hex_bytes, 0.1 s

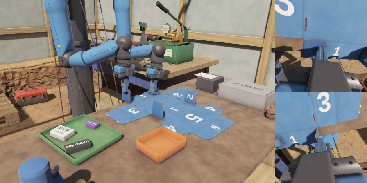R -64 366 983, 0 100 0, -77 0 -64, 0. L 83 418 1103, -13 99 -11, -76 -17 -63, 0. Base. Camera 440, 0 36 93, 100 0 0

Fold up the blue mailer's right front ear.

80276F83183F7F7801FFA800800800800800800FF8800800800
